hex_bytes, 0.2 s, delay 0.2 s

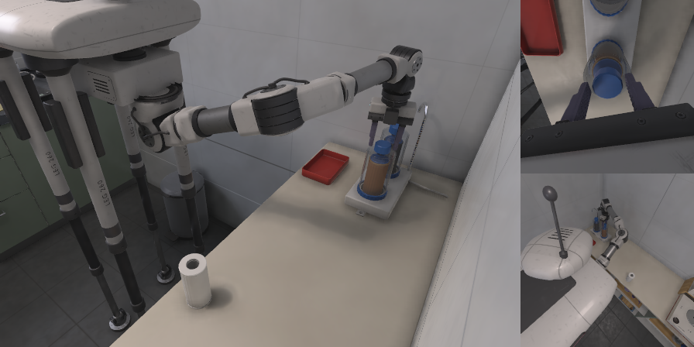R 343 449 781, 0 100 -1, 93 0 -36, 53. Base. Camera 658, 0 58 82, 100 0 0

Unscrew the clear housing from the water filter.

8037FF80780080080083A800800800
